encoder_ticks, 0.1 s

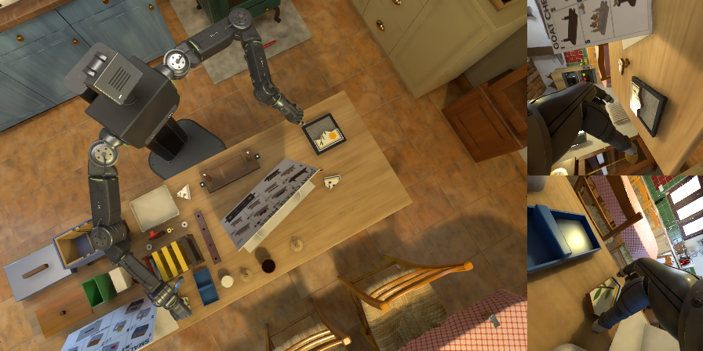R joints 56 56 -50 57 49 -54 12, 614 -557 872, -6 -22 -97, 97 -25 0, 59, tips 13 -9 104, 13 88 104, 5 37 62, -8 33 56, -18 33 50. L joints 64 78 -70 120 29 -56 7, 547 384 991, 44 63 -64, -82 57 0, 54, tips 12 7 104, 12 -85 105, 5 -36 62, -8 -34 55, -18 -33 50. Torso joints 700. Base. Camera 696 -98 2203, -10 14 -98, 82 58 0
2680,2683,1480,2696,2604,1432,2183,59,13,-9,104,13,88,104,5,37,62,-8,33,56,-18,33,50,2773,2941,1256,3416,2378,1407,2123,54,12,7,104,12,-85,105,5,-36,62,-8,-34,55,-18,-33,50,700,0,0,2048

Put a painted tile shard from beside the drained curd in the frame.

2676,2679,1480,2688,2603,1440,2182,59,13,-9,103,13,88,104,5,37,62,-8,33,56,-18,33,50,2773,2941,1256,3416,2378,1407,2123,54,13,6,104,12,-84,105,5,-36,62,-8,-34,55,-18,-33,50,700,0,0,2048
